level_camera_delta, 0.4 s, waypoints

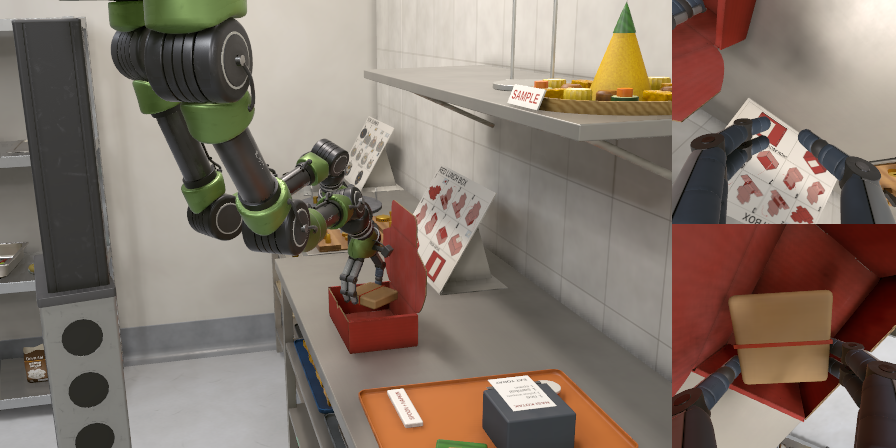R 52 628 1671, -1 100 -1, -65 -1 -76, 85, tips 0 -51 145, 12 52 146, -12 51 146. L 50 540 1887, 53 84 10, -60 29 74, 30, tips 0 24 145, 12 -23 147, -12 -23 146. Base. Camera 1571, -1 27 96, 100 3 0

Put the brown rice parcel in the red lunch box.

R500554501500499500485t500512500i500490500m500491500 L499500500500501500499t500500500i500501499m500500500 B500500500
